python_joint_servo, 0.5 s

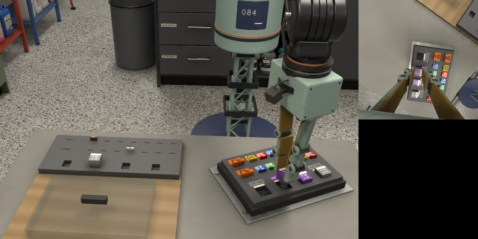R joints 0 67 61 0 51 -115, 1042 -3 94, 0 0 -100, -91 -42 0, 27. Torso joints 285. Base. Camera 1729 -198 659, -84 -5 -55, -6 100 0
arm.servo_j([0.003, 1.176, 1.069, 0.000, 0.896, -2.004])
arm.gripper.move(0.027)
torso.move(0.285)
base.move(0.000, 0.000, 0.000)

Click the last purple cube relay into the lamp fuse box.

arm.servo_j([0.003, 1.195, 1.067, -0.001, 0.880, -2.004])
arm.gripper.move(0.000)
